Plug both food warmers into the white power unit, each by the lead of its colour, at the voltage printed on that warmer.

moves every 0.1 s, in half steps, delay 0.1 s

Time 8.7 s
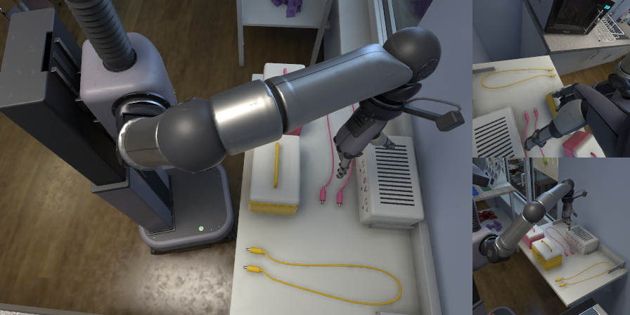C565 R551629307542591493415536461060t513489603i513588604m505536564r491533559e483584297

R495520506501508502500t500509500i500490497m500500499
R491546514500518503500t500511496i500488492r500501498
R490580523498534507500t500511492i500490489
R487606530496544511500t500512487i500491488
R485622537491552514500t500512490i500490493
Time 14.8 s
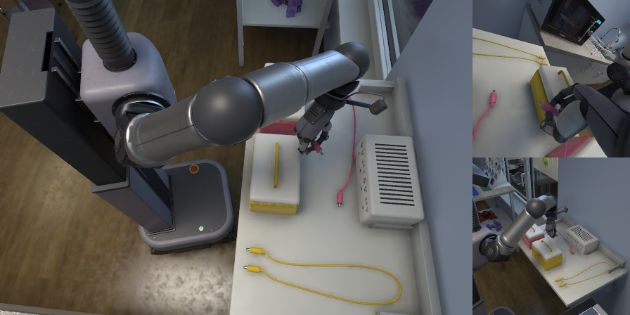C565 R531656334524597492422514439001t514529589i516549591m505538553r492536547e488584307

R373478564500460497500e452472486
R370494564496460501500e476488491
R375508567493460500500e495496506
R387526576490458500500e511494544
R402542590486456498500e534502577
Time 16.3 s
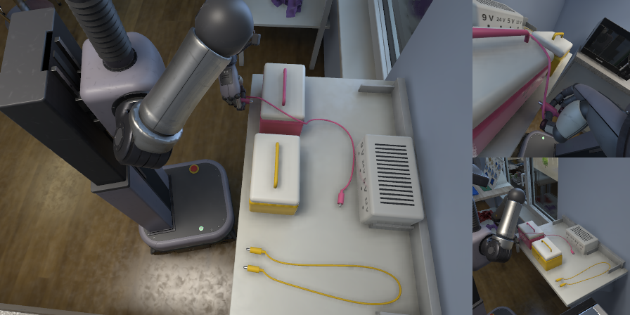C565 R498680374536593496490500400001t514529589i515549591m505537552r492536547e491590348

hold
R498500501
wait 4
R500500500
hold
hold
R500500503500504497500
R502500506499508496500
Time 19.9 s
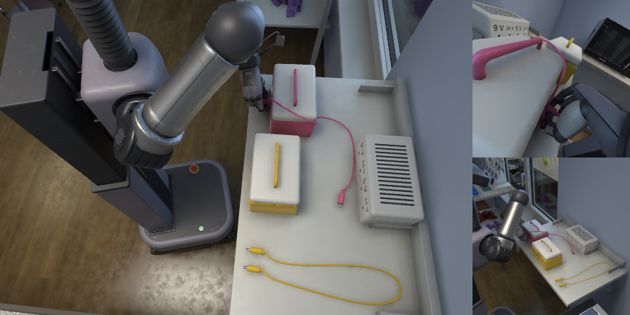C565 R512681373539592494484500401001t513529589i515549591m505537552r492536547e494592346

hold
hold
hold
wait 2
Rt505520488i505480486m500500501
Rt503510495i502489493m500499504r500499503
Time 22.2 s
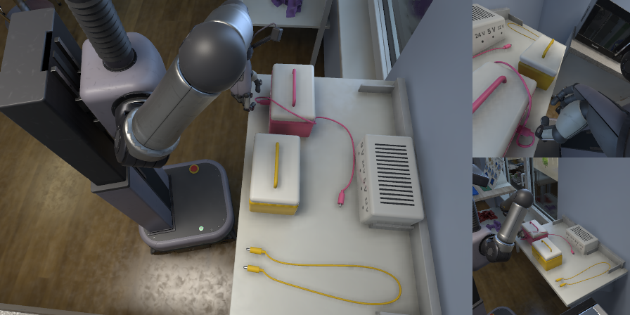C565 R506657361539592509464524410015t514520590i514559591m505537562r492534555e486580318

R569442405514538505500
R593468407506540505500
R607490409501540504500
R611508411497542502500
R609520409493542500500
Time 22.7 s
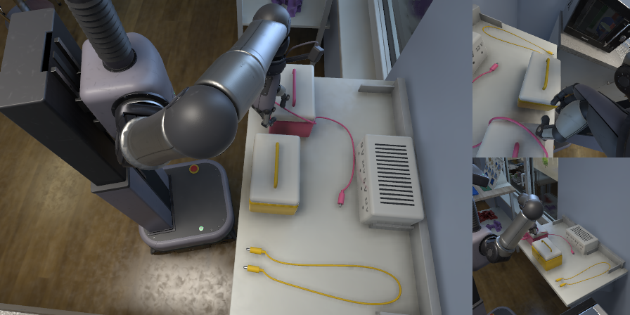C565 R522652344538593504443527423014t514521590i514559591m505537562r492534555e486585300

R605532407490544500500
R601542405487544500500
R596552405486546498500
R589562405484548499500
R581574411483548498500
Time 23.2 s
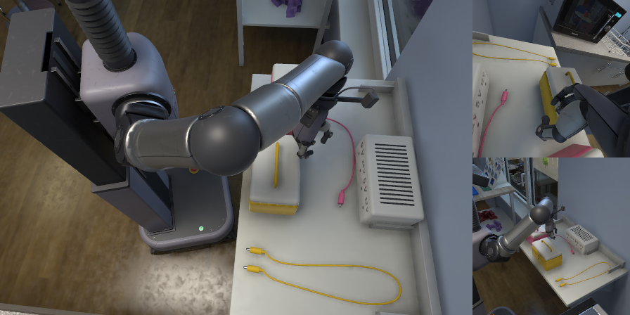C565 R543662322535592484419521445014t514521590i514559591m505537562r492534555e494593299

R569582419483546498500
R556582438485542497500
R539568455488534497500
R522544476
hold
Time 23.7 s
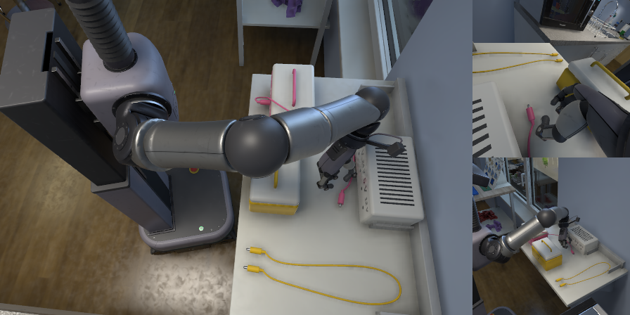C565 R553676311530590468408518464014t514521590i514559591m505537562r492534555e503602302

R502506499
hold
R498500501500500500500
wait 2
R498498501
hold
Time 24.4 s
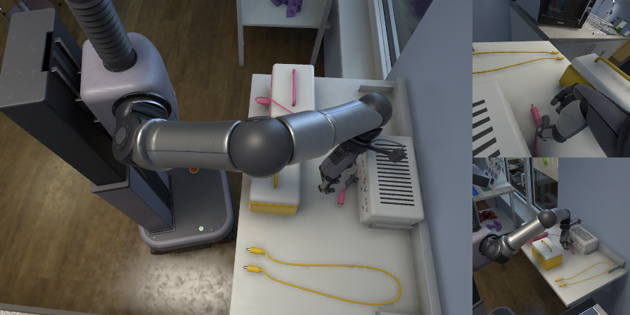C565 R553676311530590468408518465014t514521590i514559591m505537562r492534555e504603302

hold
hold
hold
R497496502
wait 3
R505520494500502500500
R510542487
R515558481498502501500
R515558481498502501500
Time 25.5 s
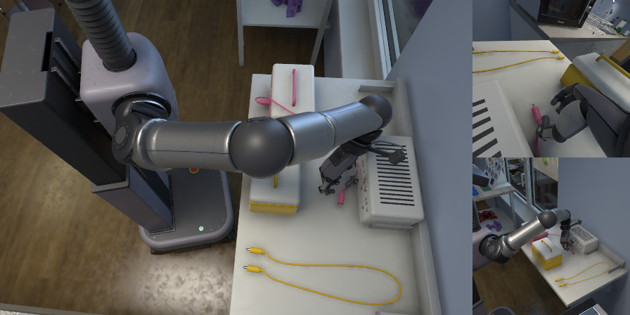C565 R554680310529590468408518465014t514521590i514559591m505537562r492534555e506606302

R512542486
hold
hold
hold
hold
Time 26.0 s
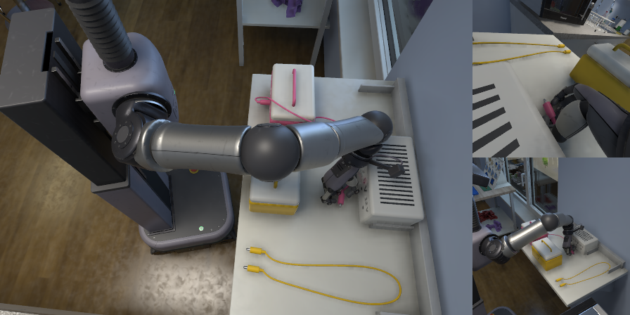C565 R556687307529590467407517466014t514521590i514558591m505537562r492534555e507609303

hold
R498498501t500503500i500496501
Rt500504500
Ri500495500
Rt500503500i501495500
Ri501495500
Rt500501500i501495500
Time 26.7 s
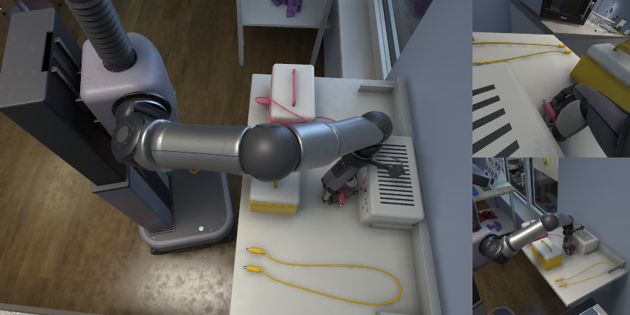C565 R556687307529590467407517466007t514525591i515552592m505537562r492534555e507609303

Rt500506497i501493496m500500499r500500499
Rt502515492i503486490m500500497r500500497
Rt503522486i504482485
Rt503520488i504483488m500500497
Rt503521487i504482488m500500497r500500498
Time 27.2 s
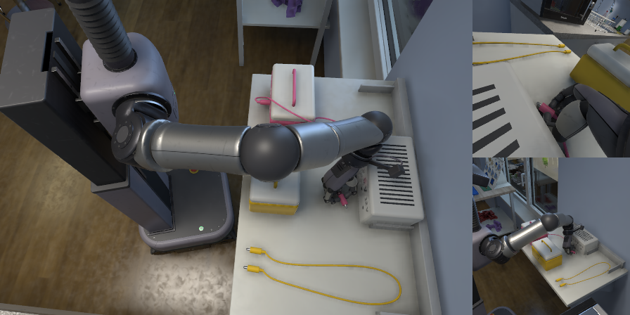C565 R556687307529590467408517466003t515527590i516549590m505537559r492534553e507609303

Rt502517491i503485492r500500498
R498490501500492500500t501512493i502489494m500500497r500500498
R497480500500476500500t501510494i502490495r500500498
R496468495500458503500m500500497r500500498
R493462490498440504500r500501498
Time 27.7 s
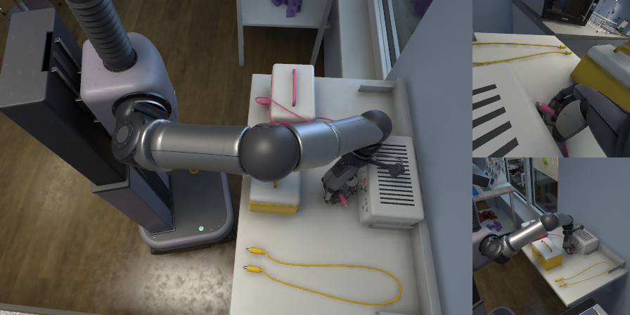C565 R556685307531590470411517457002t515528590i516549592m505537555r492534550e506607302

R491462484496428505500
R487468480495422506500t501509495i501490494m500501498r500501498
R489476478493420508500
R490482480492420509500t502510494i501489493r500501499
R491482482488420511500t501510495
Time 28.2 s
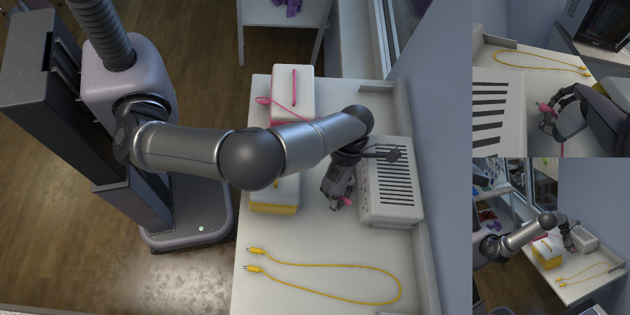C565 R555679303539591486443511418003t515528590i518549592m505538553r492535547e498600294

R491478482486420511500t501509495
R492486483486426511500t502512494i499488492
R493504488487436510500t502514492i499486490
R495516494490452507500t503517490i500484488
R498516497t503513493i502488492r500501499
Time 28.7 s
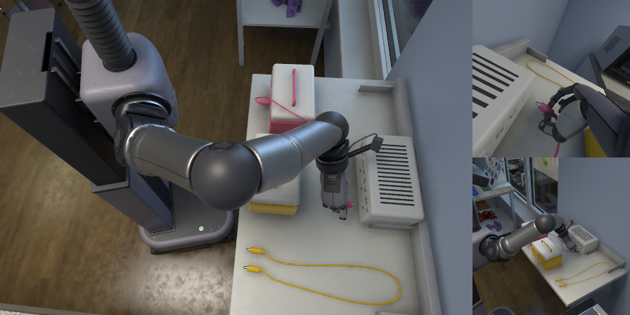C565 R553678300536593496487501401003t515527590i516549591m505538553r492536547e491597287

R500508500497486502500t502510495i501490495
R498502501i502491495
hold
hold
hold
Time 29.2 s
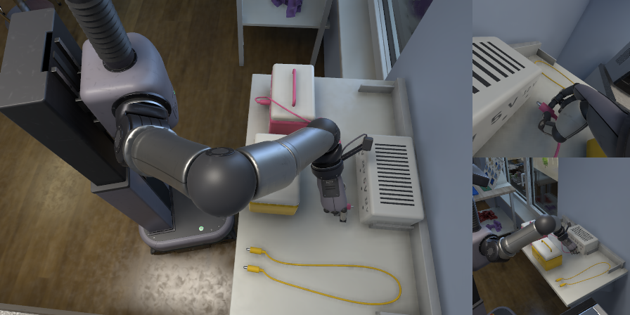C565 R553679300536593497494500400003t516528590i516549592m505538553r492537546e490597287

hold
hold
hold
R504498502501506502500
R508498504501512502500
R512500506501518504500
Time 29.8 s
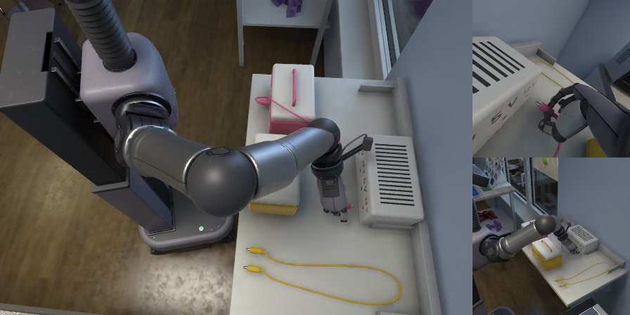C565 R554679300535594497491500400003t516528590i516549592m505538553r492537546e491598287

R513500508501518504500
R518500507
R521500501501508502500
R526498498
R526498498
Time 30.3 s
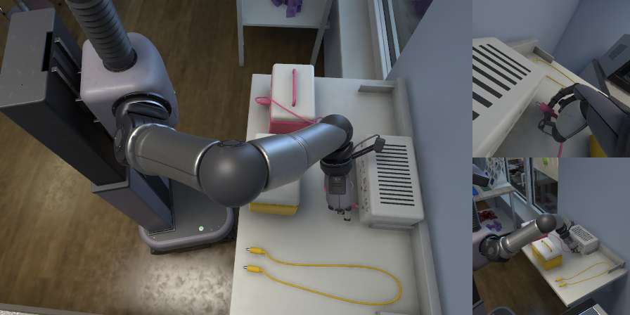C565 R557680301533594495483500402003t516528590i516549592m505538553r492537546e495599291

R523498497
R522498499
R519498498t502511494i501489493r500499501
R519498498t503513493i502487492
R514500499t503515492i502485490
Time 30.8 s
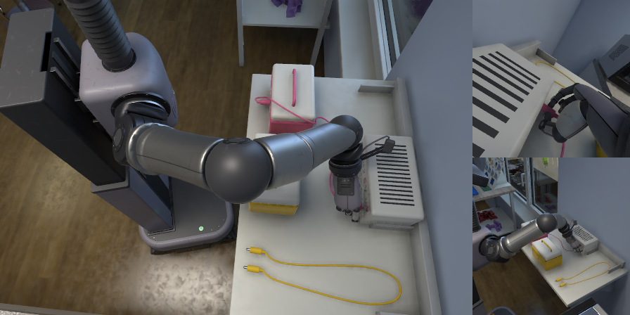C565 R561679300532594495482500402003t514528590i516549592m505538553r492536547e497600292

Rt504518490i503483488
Rt505520488i505482487
Rt505521486i505480484
hold
hold
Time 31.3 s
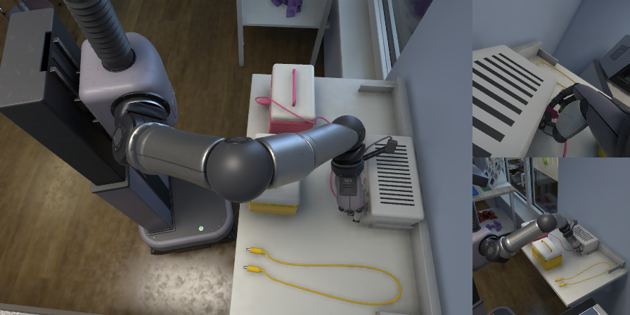C565 R561679300533594495482501402002t514528590i515549592m505538553r492536547e497600292

R513498500
R519498498
hold
R517498499
R513498500
hold
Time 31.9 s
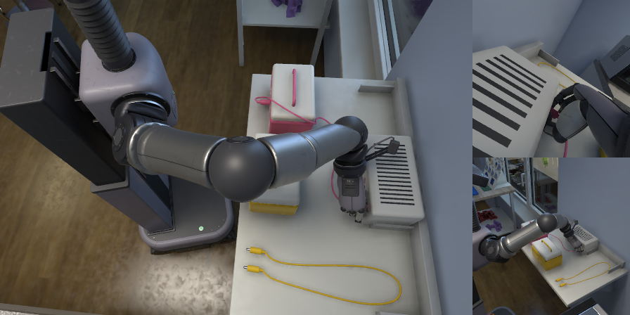C565 R563680300532594495482500402002t513529590i515549592m505538553r492536547e498601293

hold
R501496502
R492498503
R490498503
hold
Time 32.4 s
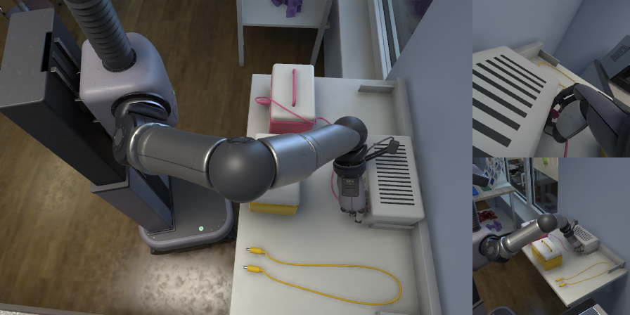C565 R562680300533594495483501401002t515529590i515549592m505538553r492536547e497600292

hold
hold
hold
hold
R498496501t502511494i502488493
Rt499500500i500499500
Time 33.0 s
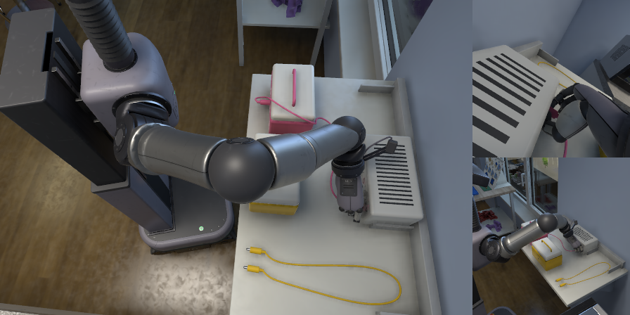C565 R562680300533594495483501402002t515529590i515549592m505538553r492536547e497600292

Rt499498500i499501500
Rt499497500i497503500
Rt500496500i499504500
Rt500494500i499507499m500499502r500499502
Rt500496500i499506499m500499506r500499504
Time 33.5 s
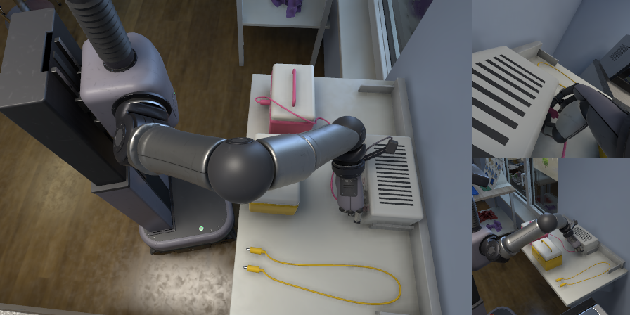C565 R562680300533594495482501402009t515524590i515554592m505538553r492536547e497600292

Ri499503499m500498506r500499504
Rm500499506r500499505
Rm500500504r500499504
Rm500501503r500499504
Rm500501502
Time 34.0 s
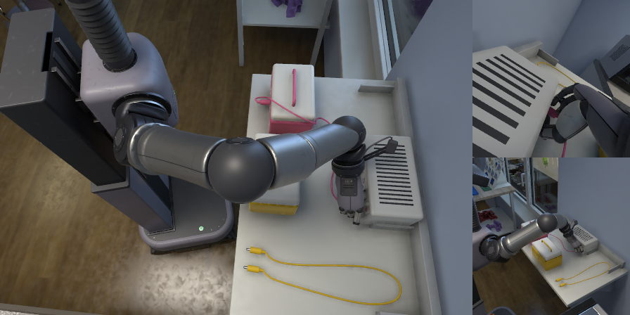C565 R562680300533594495482501402012t515522590i514557591m505536561r492534554e497600292

R494490502503508498500
R490478503509524496500
R481464505515544493500
R469456506521562491500
R462454509526574491500
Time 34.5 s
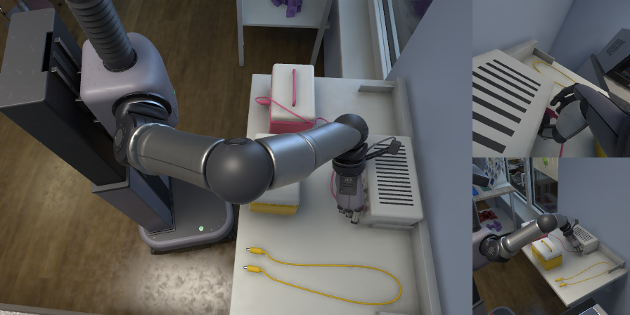C565 R560676300534594495469506405012t515522590i514557591m505537562r492534555e495599291

R457456510527580489500
R457460510527584489500
R458462512527584492500
R462462509528584494500
R466460511528584497500
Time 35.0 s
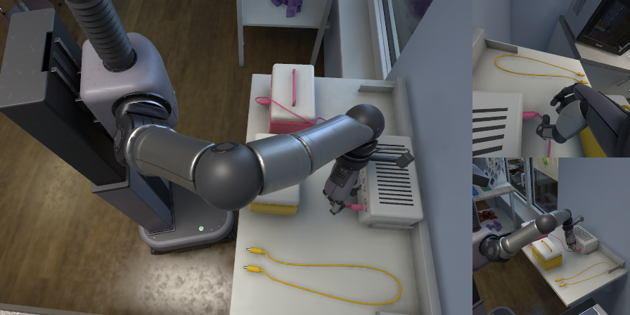C565 R552668302537592492422526443012t515522590i514557591m505537562r492534555e492598288

R469458509528584497500
R472458509526584498500
R474458509524584499500
R476458511521586501500
R476458511520586503500
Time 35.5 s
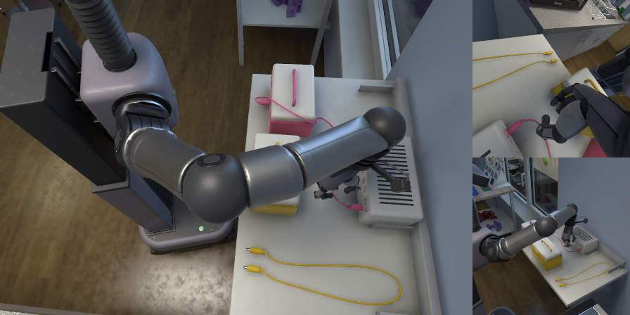C565 R546660303533594488406533500012t515522590i514557591m505537562r492534555e488598284

R474460512519586505500
R474460512518586507500
R474460512517586509500
R474462512517586509500e473520461
R474462512517586509500e470540445
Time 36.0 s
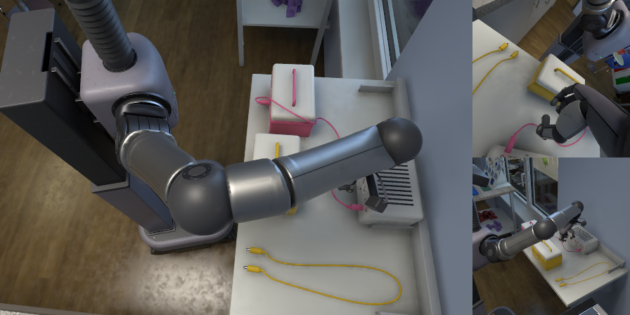C565 R542653305522596484419527551012t515522590i514557591m505537562r492534555e483598279

R473464511518586511500e469558433
R473464508518586511500e466568433
R475466507518582511500e467570437
R478468507516574511500e470568447
R484474505512558509500e478556461
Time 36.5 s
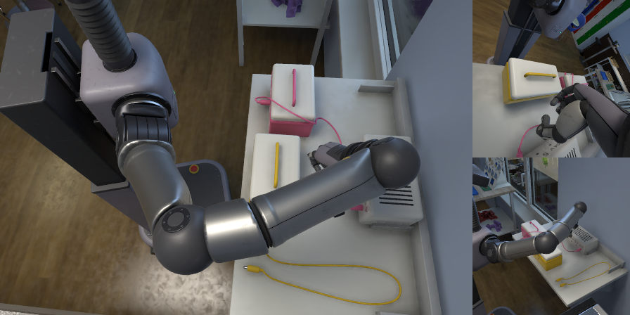C565 R536646307506599488459514590012t515522590i514557591m505537562r492534555e477610267

R491484504506536505500
R495492504
hold
hold
hold
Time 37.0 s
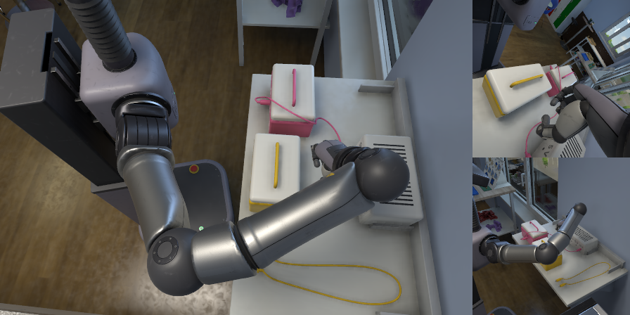C565 R534644307501600491478509597012t515522590i514557591m505537562r492534555e475614264

B499500500
B493496500
B481488500
B468479500
R490496493502500499500 B457473500
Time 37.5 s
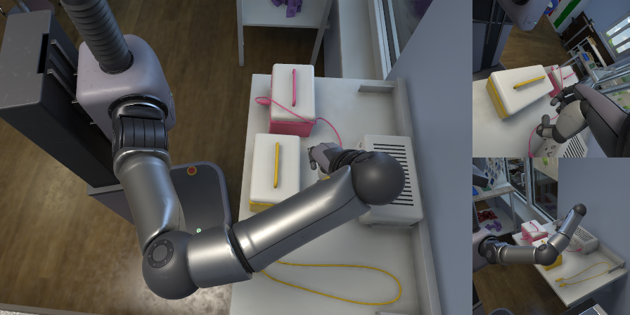C565 R527644300501600491478509597012t515522590i514557591m505537562r492534555e469615258

B451469501
B449468501
B453470500
B460475500
R502500506 B470481500
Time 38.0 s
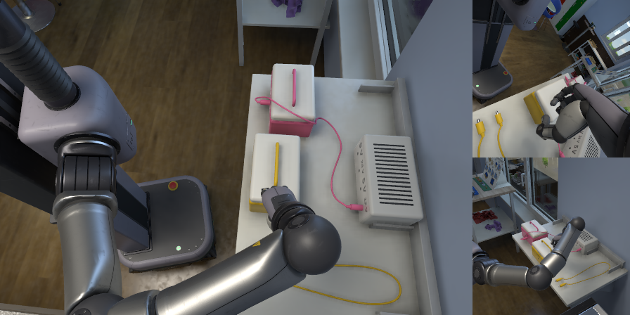C565 R505643281501600492478508597012t515522590i514557591m505537562r492534555e448615239

B483489500
hold
hold
hold
hold
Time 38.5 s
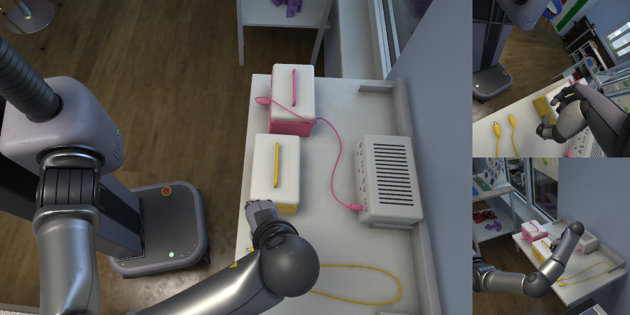C565 R504644280501600491478509597012t515522590i514557591m505537562r492534555e444614236

hold
hold
hold
hold
R504520502500500503500
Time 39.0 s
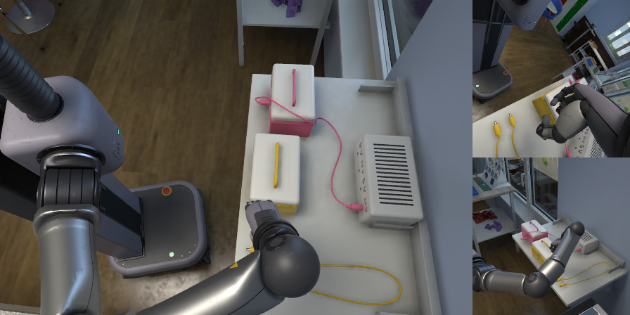C565 R503644279501600491478509597012t515522590i514557591m505537562r492534555e444615236

R510544500499500508500
R523574500499502521500
R533594500498502534500
R538610501500502546500
R536614501499502551500
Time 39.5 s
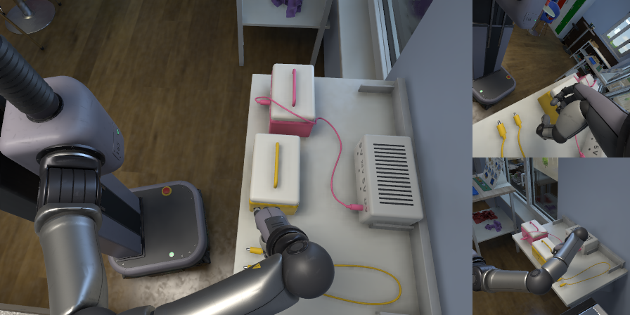C565 R508660279482598491477505597012t515522590i514557591m505537562r492534555e451614240

R523604500499502548500
R510584500500502540500
R500554500499502526500
R497528500
hold
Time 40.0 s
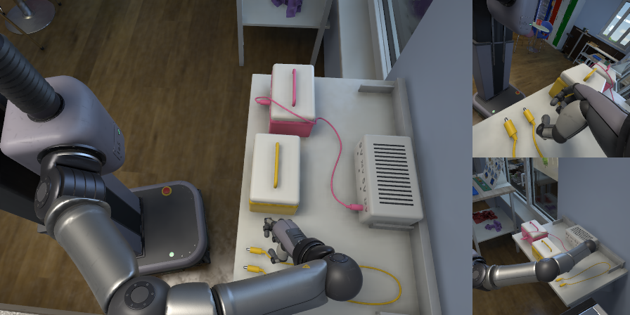C565 R509673278461592491478500598012t515522590i514557591m505537562r492534555e463618248

hold
R498500501500500500500
hold
hold
hold
R490514500500498500500
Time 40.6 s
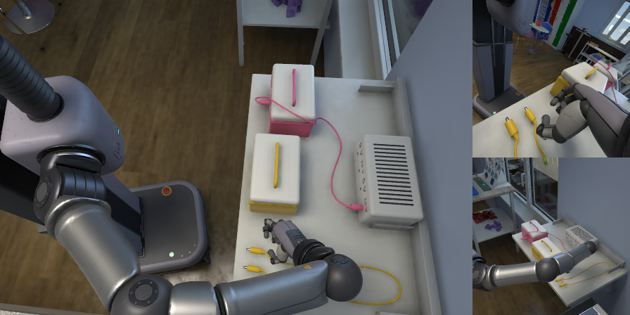C565 R509673278460591491478500598012t515522590i514557591m505537562r492534555e464618248

R483534498500496500500
R474554495500492500500
R470564493500492500500
R471562495
R474552495500496500500
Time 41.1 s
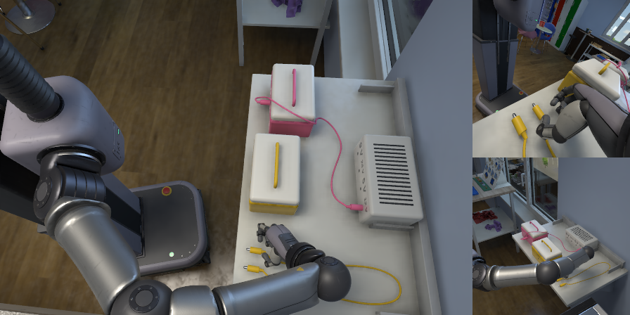C565 R505683277461591490474500597012t515522590i514557591m505537562r492534555e463621246

R483534498
R490518500
hold
hold
hold
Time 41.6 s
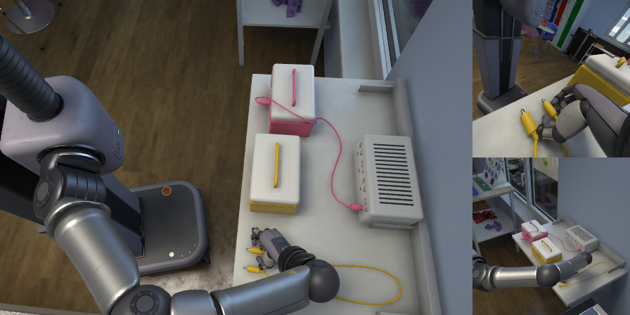C565 R503687277461591489473500596012t515522590i514557591m505537562r492534555e462622245

Rm500500501
Rt500504500i500496500
R498498501i501495500
R498496501t500504500
Rt500503500i501495500
Ri500495500
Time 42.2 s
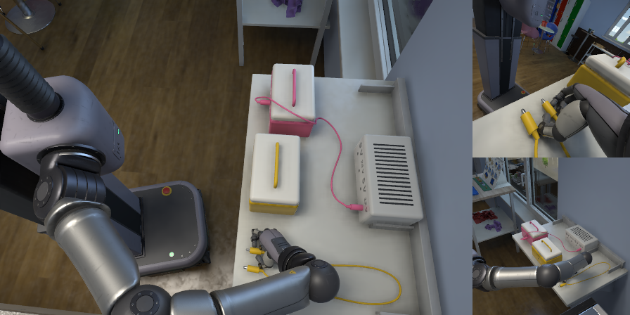C565 R503687277461591489473500596006t515526590i515552592m505537563r492534555e462622245

Rt500498500i499500500
Rt500506496i501493495m500500498r500500499
Rt502516491i503485489m500500497r500500497
Rt503522487i505480486
Rt503520489i504483488m500500497
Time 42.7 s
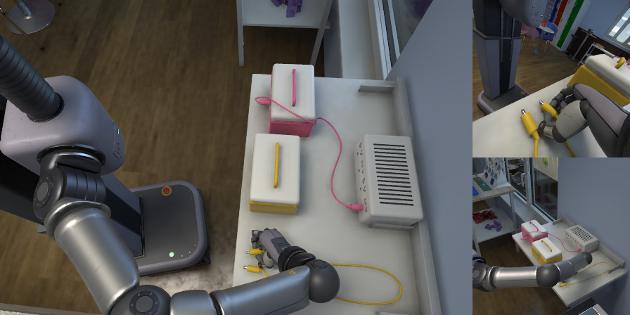C565 R503687277461591489473500596002t514528588i516548590m505537560r492534553e462622245

Rt504520489i504481488m500500497r500500498
Rt504520489r500500498
Rm500500497r500500498
R500490503499492496500i505481486r500500498
R500478503499476488500
